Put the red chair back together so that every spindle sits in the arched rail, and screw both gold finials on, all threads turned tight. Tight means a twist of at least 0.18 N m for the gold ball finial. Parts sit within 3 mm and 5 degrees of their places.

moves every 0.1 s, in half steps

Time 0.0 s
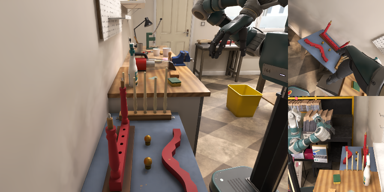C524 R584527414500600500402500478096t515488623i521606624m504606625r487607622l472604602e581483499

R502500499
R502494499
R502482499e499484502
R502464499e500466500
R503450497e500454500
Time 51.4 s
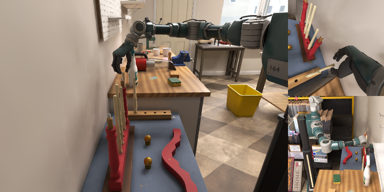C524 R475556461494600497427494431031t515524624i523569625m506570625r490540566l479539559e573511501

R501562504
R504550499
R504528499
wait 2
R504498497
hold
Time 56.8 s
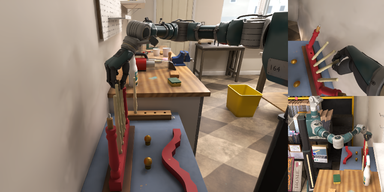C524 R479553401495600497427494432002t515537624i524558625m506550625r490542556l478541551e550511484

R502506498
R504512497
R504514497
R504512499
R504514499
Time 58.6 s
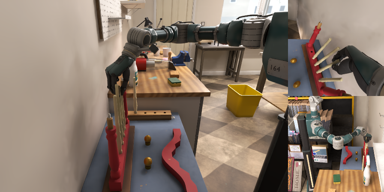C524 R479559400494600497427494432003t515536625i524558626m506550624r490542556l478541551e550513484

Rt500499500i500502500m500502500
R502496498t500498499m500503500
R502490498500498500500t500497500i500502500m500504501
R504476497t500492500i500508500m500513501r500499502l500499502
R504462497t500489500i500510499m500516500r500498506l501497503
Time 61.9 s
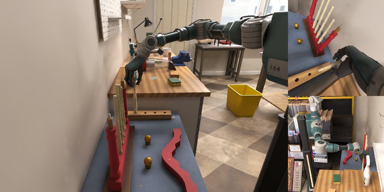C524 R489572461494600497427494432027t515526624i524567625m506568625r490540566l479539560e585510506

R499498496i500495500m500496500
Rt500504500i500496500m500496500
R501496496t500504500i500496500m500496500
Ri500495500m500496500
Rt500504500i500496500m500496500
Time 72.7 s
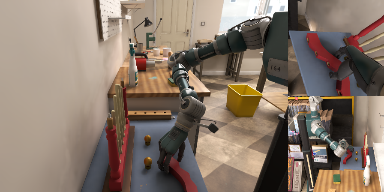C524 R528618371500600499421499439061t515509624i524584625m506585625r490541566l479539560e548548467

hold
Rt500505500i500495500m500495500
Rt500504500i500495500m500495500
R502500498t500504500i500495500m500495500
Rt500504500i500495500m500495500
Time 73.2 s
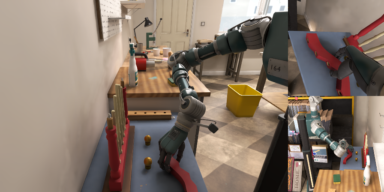C524 R528618371500600499420499440046t515516624i524576625m506577625r490541566l479539560e548548467

Rt500504500i500495500m500495500
Rt500504500i500495500m500495500
Rt500504500i500495500m500495500
Rt500504500i500500499m500495500
R504494499t500504499i500497499m500498499
R504488499t501515497i499492499m500494498r500500498l500501498
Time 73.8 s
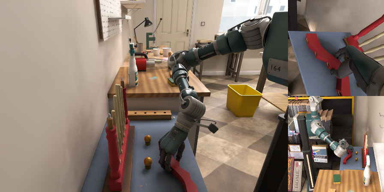C524 R527618371500600499420499440037t515520625i524572625m506570626r490541566l479539560e548548467

R502478498t502526493i498486497m500489495r500500497l501500497
R502466498501498504500t503529491i498485496m500487495r500500497l501501497
R502454498500498514500t503529491i498484496m499486495r500500497l501501497
R502444498502498526500r500500497e497490507
R500438498501500534500r500500497l500500498e499494504
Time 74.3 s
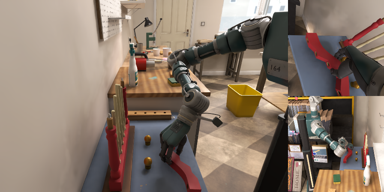C524 R527609371491600499421492439033t515521624i523570625m506569625r490541561l479540555e547546468

R494436499502500538500r500500497l500500498e498494502
R486434500502498538500e499492504
R478432502502498538500r500501497l500501498e499492504
R470430503500498538500e499488506
R466428503500500538500e497486507
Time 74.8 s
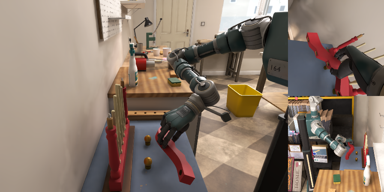C524 R521592371458591499429467438033t516521624i523570625m506569625r490541557l478541552e547544469

R464428504502500540500t501529491r500501499l500501499e495484507
R466428501502498540500e497484507
R466430501500498538500e499484508
R464432504500498538500e500484510
R464432504502500538500e497484509
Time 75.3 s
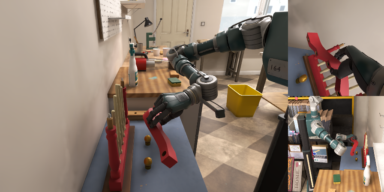C524 R510573373430571499445445438033t516521624i523570625m506569625r490542556l478542551e546540471

R464430504502500538500e499484508
R464430504500498538500e502482510
R462430504500498540500e500482512
R466430505500498540500e500480512
R471428507500498538500
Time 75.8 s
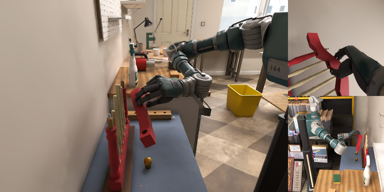C524 R501556374411546499465431437033t516521624i523570625m506569625r490542556l478542551e546536473

R475426510500500538500
R480426513500500538500
R482430515500498538500
R478436516502498538500e506480515
R467456511501500532500t500529491i499485496m500488496r499501499e501486508
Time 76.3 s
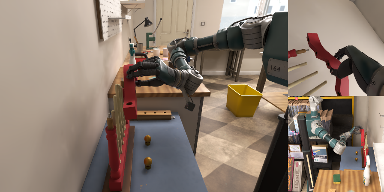C524 R493535378401511498493422437033t516521624i523570625m506569625r490542556l478542551e547532477

R457474507500500522500e498492500
R452494502500500512500e495496497
R456502501e495496497
R473506498e495496497
hold
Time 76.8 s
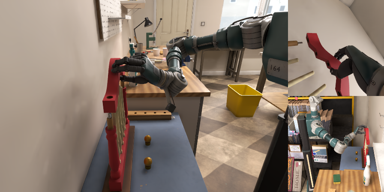C524 R482532379400500498501422437033t515521624i524570625m506569625r490543556l478542551e546531475

hold
hold
hold
hold
R500506502502502500500
R499514504502506498500
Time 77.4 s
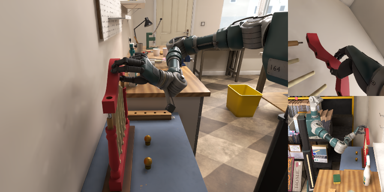C524 R482533379400500498501422438033t515521624i524570625m506569625r490543556l478542551e546531475

R499518504
R502518500
R504518499500500500500
R504514499
R502508500
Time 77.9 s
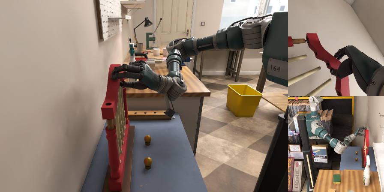C524 R481538380400501501498422438033t515521624i524570625m506569625r490543556l478542551e546533475

hold
hold
R504498497
hold
Rt499529491m500487495
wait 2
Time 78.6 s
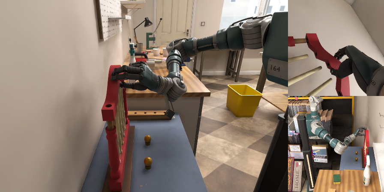C524 R481539380400501501498422438033t514521624i524570625m507569625r490543556l478542551e546533474

hold
R504502497498500502500
R504506497
R502510498
R502508498
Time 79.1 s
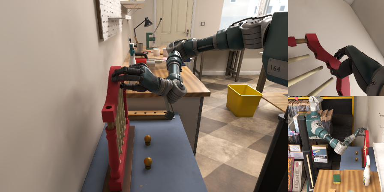C524 R481540380400501501499421438033t514521624i524570625m507569625r490543556l478542551e546534474

R504508497500500500500
R504508499
hold
hold
Rt501529491
hold
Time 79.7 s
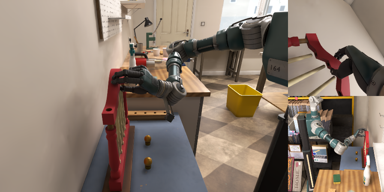C524 R481542380400501501499421439033t514521624i524570625m507569625r490543556l478542551e546535474

hold
hold
R504498497
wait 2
R504506499
R504512499500500500500
R504514497
R504512497
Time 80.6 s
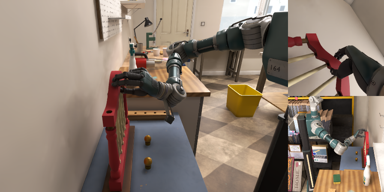C524 R481544380400501501499421439033t514521624i524570625m507569625r490543556l478542551e546536473

R504510497500502500500
R504510499t502529491
R504510499500500500500
R504512499
R504512499
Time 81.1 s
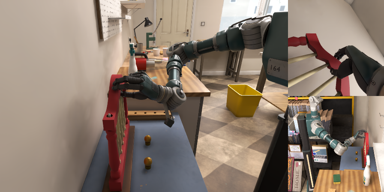C524 R481547380400501501499421439033t515521624i524570625m507569625r490543556l478542551e547538472

R504512497
Re495496497
hold
hold
hold
hold
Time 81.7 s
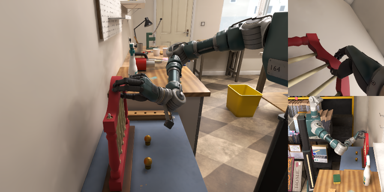C524 R481548380400500501499420440033t515522624i524570625m507569625r490543556l478542551e546538472

Re509514503
R506504497e521532507
R506504497e530544509
Re533550507
R505504495e537554504
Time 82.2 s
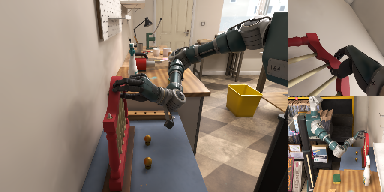C524 R481548380400500502499420440033t514522624i524570625m507569625r490543556l478542551e551546473

Re539554502
Re538552500
R505504495e540552498
Re543554493
R507504493e545554489
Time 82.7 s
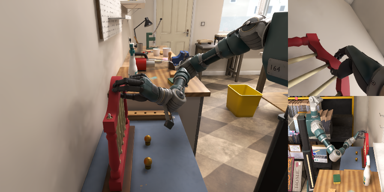C524 R481548381400500502498420440033t514522624i523570625m507569625r490543556l478542551e560559472

Rt504529491m499486495e546554484
Re548554482
R507504493502498498500e549556476
R507504493500498498500t503522494i499489497m500489496e548552474
Rt501508499i500496499m500496499e533534480
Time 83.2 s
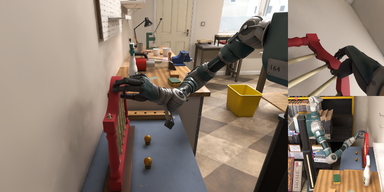C524 R481548381400501502498420440033t514521624i523570625m506569625r490543556l478542551e572573467

R507504493498498500500t500499500i500501500m500501500
Ri500501500m500501500
Rt501499500i500502500m500502500
R512500498502500500500t501499500i500502500m500502500
R522498499t501496500i500505500m500505500r500499501l500499501
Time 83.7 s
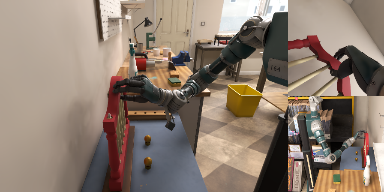C524 R481549380400501501499420440039t514518625i523572625m506572626r490543556l478542551e574575465

R528498500t501493500i500508500m500509500r500499502l500500503
R530498499t501494500r500498506l500499504
R542498499t500497500r500499504l501497504
R555498499501498496500l501498504
R563494500498488478500t500501500r501498503l501499503
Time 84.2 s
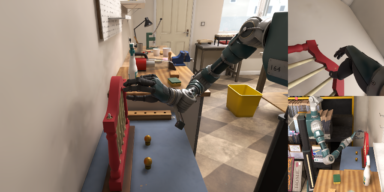C524 R491549380400502501498420440054t515512625i523580625m506581626r490541561l478539556e579575468

R567492499497476458500t500501500r501498503e506454564
R564498494501466443500r500499503l501500502e477418581
R557512487506462438500e456398578
R536536484514462437500l500500501e450390565
R514556488520462438500r500501501
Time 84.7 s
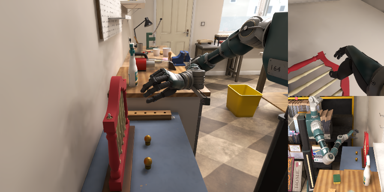C524 R506553377415547475480428433053t515513625i523581625m506581626r490539565l479539559e573556485

R499562494525464443500r500501501
R495560497526468449500r500501501
R495554495527472455500
R497552492530472461500
R496552490533472464500
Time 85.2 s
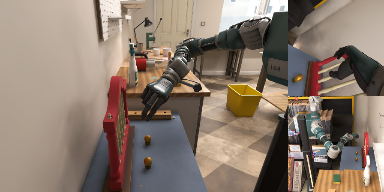C524 R506570375451583472478457412053t515513625i523581625m506581626r490540566l479539559e559533488

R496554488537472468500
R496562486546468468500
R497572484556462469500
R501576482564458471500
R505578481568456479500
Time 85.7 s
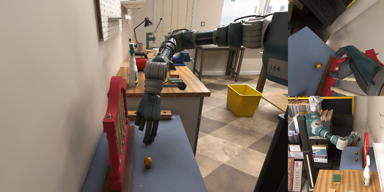C524 R506588373480598503501503400053t515513625i523581625m506581626r490540566l479539559e540522470

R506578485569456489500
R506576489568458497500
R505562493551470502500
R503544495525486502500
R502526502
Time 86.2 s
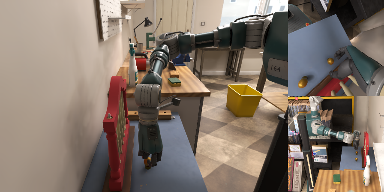C524 R506604371478588542529547417053t515513625i523581625m506581626r490540566l479539559e529524444

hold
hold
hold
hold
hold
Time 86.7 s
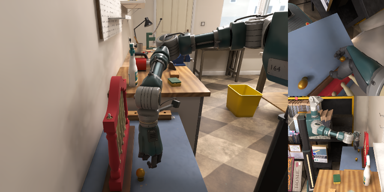C524 R506607372478588542529547417053t515513625i523581625m506581626r490540566l479539559e529525444

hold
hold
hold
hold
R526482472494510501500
